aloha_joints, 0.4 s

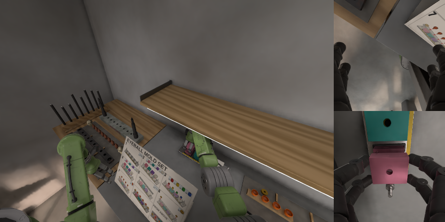R joints -8 32 28 46 131 133 -8, 636 -119 75, 1 1 -100, -84 54 0, 53, tips 18 -35 146, 18 35 146, -18 35 146, -18 -35 146. L joints 32 -38 93 63 75 -165 133, 370 380 136, 0 0 -100, 0 -100 0, 126, tips 18 74 147, 18 -74 147, -18 -74 147, -18 74 147. Torso joints 738. Base. Camera 121 7 750, 80 6 -59, 7 -100 0
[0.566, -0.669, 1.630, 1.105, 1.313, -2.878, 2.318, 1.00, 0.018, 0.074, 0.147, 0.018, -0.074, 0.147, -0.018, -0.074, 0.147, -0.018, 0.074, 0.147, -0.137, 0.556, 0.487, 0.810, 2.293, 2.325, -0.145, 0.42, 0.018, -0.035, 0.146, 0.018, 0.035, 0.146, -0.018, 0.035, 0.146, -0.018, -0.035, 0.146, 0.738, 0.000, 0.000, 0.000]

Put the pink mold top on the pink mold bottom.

[0.566, -0.669, 1.630, 1.105, 1.313, -2.878, 2.318, 1.00, 0.018, 0.074, 0.147, 0.018, -0.074, 0.147, -0.018, -0.074, 0.147, -0.018, 0.074, 0.147, -0.139, 0.572, 0.469, 0.795, 2.293, 2.312, -0.136, 0.30, 0.018, -0.026, 0.145, 0.018, 0.022, 0.144, -0.018, 0.022, 0.144, -0.018, -0.022, 0.144, 0.738, 0.000, 0.000, 0.000]
